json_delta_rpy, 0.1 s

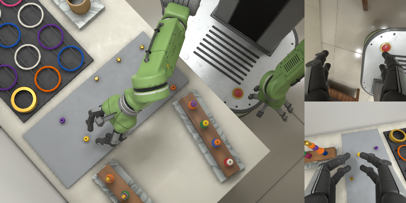R 588 -138 880, 59 -23 -77, -36 -93 0, 22, tips 18 -19 146, 18 19 147, -18 19 147, -18 -19 146. L 140 239 393, -2 20 -98, 0 -98 -20, 126, tips 18 74 147, 18 -74 147, -18 -74 147, -18 74 147. Base. Camera 589 38 2146, -11 -9 -99, -59 81 0

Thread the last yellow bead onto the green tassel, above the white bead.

{"right": {"position": {"x": 12.7, "y": -10.0, "z": -7.3}, "rotation": {"roll": -0.1, "pitch": -0.2, "yaw": -0.4}}}
